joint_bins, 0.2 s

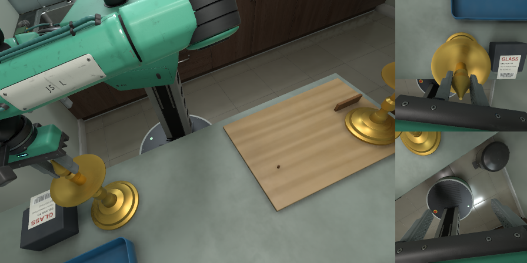R joints 112 54 -77 135 -58 101 -94, 349 -203 267, 0 1 -100, 0 -100 -1, 110. L joints 120 5 -103 82 121 -85 83, 556 -83 258, 1 1 -100, 19 -98 -1, 31. Torso joints 553. Camera 771 264 642, -59 -9 -80, 3 99 -13

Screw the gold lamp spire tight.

128 128 128 128 128 128 128 255 118 130 141 128 117 119 43 2 128
